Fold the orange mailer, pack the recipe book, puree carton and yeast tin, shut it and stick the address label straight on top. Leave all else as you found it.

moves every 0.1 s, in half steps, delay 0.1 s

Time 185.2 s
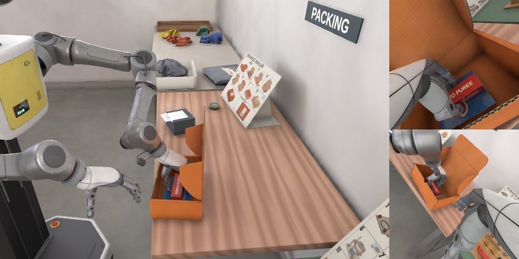C530 R445646402508600504588491547104t509490633i525613635m507613636r488613632e352566339 L487681460502600505400502507042t514479634i525420636m507421636r489420631e450596542

hold
Li500500499
hold
Lm500499500
L499496503i500499500
L499476503
L499448503t500501500i500499500m500499499r500499500e504466505
L496418502i500499500e506446508
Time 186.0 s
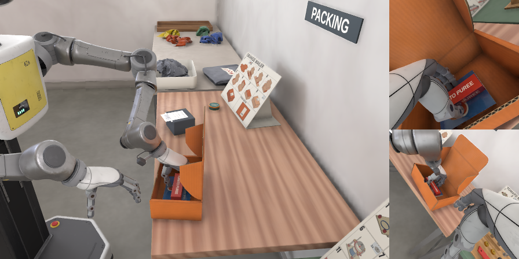C530 R445646402508600504588491547104t509490633i525613635m507613636r488613632e352566339 L487678460502600505400502507046t513480634i525418635m507418636r489417631e451593543

L490400502m500499500e505434511
L461414512t500502500i500498500m500498500r500498500e505442515
L427442523i500499500e503460525
L414472547t500503500i500497500m500497500r500497500e500482542
L422486570t500501500i500499500m500499500r500499500e499486558
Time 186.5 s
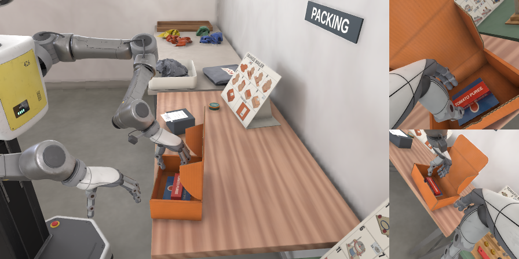C530 R445646402508600504588491547104t509490633i525613635m507613636r488613632e352566339 L477659463503600505400502507050t513482634i525416635m507416635r489415631e452581550

L453496593t500503500i500497500m500498500r500498500e495488578
L483498610501498502500t500501500i500499500r500499500e488490596
L500502617t500503500i500497500m500497500r500497500e481492606
L504502617t500501500i500499500m500499500r500499500e474492609
L506498616t500503500i500498500m500498500r500497500e467486608
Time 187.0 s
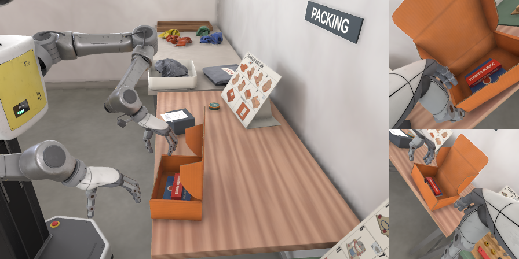C530 R445646402508600504588491547104t509490633i525613635m507613636r488613632e352566339 L470658485502600505400502507055t513485634i525413635m507413635r489413631e449579569

L506500616t500501500r500499500e459492605
L510498615500498500500t500503500i500498500m500498500r500498500e454486604
L514500615t500501500e448488595
L522500613t500503500i500497500m500498500r500497500e444484588
L530500612t500501500i500499500r500499500
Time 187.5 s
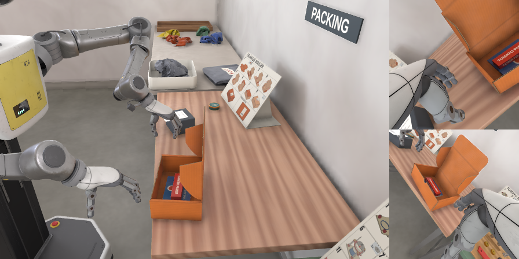C530 R445646402508600504588491547104t509490633i525613635m507613636r488613632e352566339 L473658514502600505400502506061t512488634i525411635m507411635r489410631e439575597

L539498607t500503500i500498500m500497500r500497500
L547498604500498500500t500501500m500499500r500499500
L550498602t500502500i500497500m500498500r500498500e452484549
L550498602502498499500i500499500e457482540
L550498602t500503500i500498500m500497500r500498500e461486534
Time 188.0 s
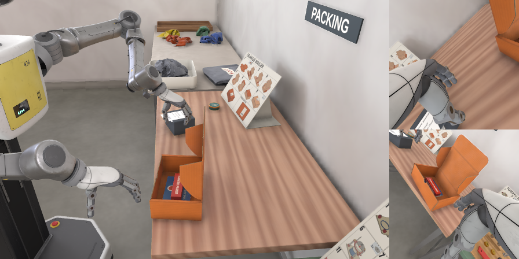C530 R445646402508600504588491547104t509490633i525613635m507613636r488613632e352566339 L484658541502600505400502505065t512490634i525408635m507408635r489408631e424571615

L550498602500498500500t500501500m500499500r500499500e466490527
L550498602t500503500i500497500m500498500r500497500
L552496601t500501500i500499500r500499500
L552498601t500503500i500498500m500497500r500497500
L550498602501498497500t500501500m500499500r500499500
